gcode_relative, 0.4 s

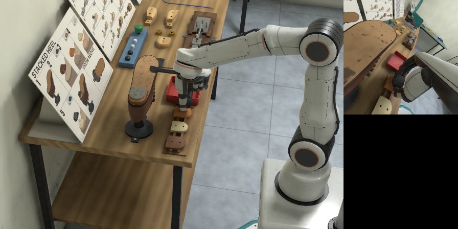R 475 -242 68, 1 1 -100, -1 -100 -1, 49, tips 21 31 176, 33 100 178, 8 100 177, -14 60 80, -31 60 73. Camera 302 1293 1329, 11 -75 -65, -99 -16 2

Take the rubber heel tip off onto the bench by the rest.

G91 G1 X3.1 Y4.7 Z-28.1 A-0.3 B-0.2 C0.4 S33.8
